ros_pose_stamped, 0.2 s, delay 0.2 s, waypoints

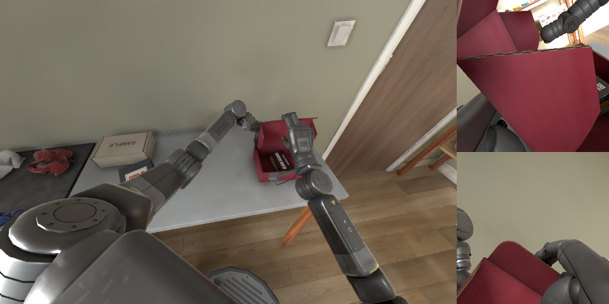R 575 121 991, 74 53 -40, 33 24 91, 59, tips 15 13 124, 22 89 123, 6 86 125, -10 40 65, -22 40 58. L 606 175 841, -10 -30 -95, -65 74 -17, 70, tips 16 -4 125, 23 -89 126, 7 -89 125, -10 -40 66, -22 -39 60. Base. Head 31 45. Camera 84 44 1378, 57 37 -74, 52 -85 -2
right_pose: {position: {x: 0.5751, y: 0.1209, z: 0.9906}, orientation: {x: 0.382, y: 0.746, z: 0.486, w: 0.249}}
right_gripper: {position: 0.0587}
right_thumb: {thumb_x: 0.0147, thumb_y: 0.0135, thumb_z: 0.1245}
right_index: {index_x: 0.0220, index_y: 0.0889, index_z: 0.1233}
right_middle: {middle_x: 0.0058, middle_y: 0.0855, middle_z: 0.1248}
right_ring: {ring_x: -0.0097, ring_y: 0.0405, ring_z: 0.0648}
right_little: {little_x: -0.0217, little_y: 0.0399, little_z: 0.0580}
left_pose: {position: {x: 0.6065, y: 0.1748, z: 0.8407}, orientation: {x: 0.338, y: -0.928, z: 0.124, w: 0.097}}
left_gripper: {position: 0.0702}
left_thumb: {thumb_x: 0.0158, thumb_y: -0.0036, thumb_z: 0.1248}
left_index: {index_x: 0.0234, index_y: -0.0889, index_z: 0.1255}
left_middle: {middle_x: 0.0066, middle_y: -0.0887, middle_z: 0.1251}
left_ring: {ring_x: -0.0098, ring_y: -0.0403, ring_z: 0.0663}
left_little: {little_x: -0.0215, little_y: -0.0389, little_z: 0.0598}
base: {forward: 0.0000, left: 0.0000, turn_left: 0.000}
head: {pan: 0.547, tilt: 0.790}

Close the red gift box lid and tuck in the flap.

right_pose: {position: {x: 0.5730, y: 0.1219, z: 1.0032}, orientation: {x: 0.392, y: 0.764, z: 0.457, w: 0.233}}
right_gripper: {position: 0.0516}
right_thumb: {thumb_x: 0.0146, thumb_y: 0.0141, thumb_z: 0.1244}
right_index: {index_x: 0.0235, index_y: 0.0808, index_z: 0.1249}
right_middle: {middle_x: 0.0062, middle_y: 0.0787, middle_z: 0.1253}
right_ring: {ring_x: -0.0097, ring_y: 0.0407, ring_z: 0.0656}
right_little: {little_x: -0.0217, little_y: 0.0399, little_z: 0.0589}
left_pose: {position: {x: 0.6061, y: 0.1742, z: 0.8410}, orientation: {x: 0.339, y: -0.928, z: 0.125, w: 0.097}}
left_gripper: {position: 0.0705}
left_thumb: {thumb_x: 0.0148, thumb_y: -0.0046, thumb_z: 0.1248}
left_index: {index_x: 0.0234, index_y: -0.0891, index_z: 0.1255}
left_middle: {middle_x: 0.0066, middle_y: -0.0889, middle_z: 0.1251}
left_ring: {ring_x: -0.0098, ring_y: -0.0402, ring_z: 0.0665}
left_little: {little_x: -0.0212, little_y: -0.0390, little_z: 0.0593}
base: {forward: 0.0000, left: 0.0001, turn_left: 0.000}
head: {pan: 0.530, tilt: 0.786}
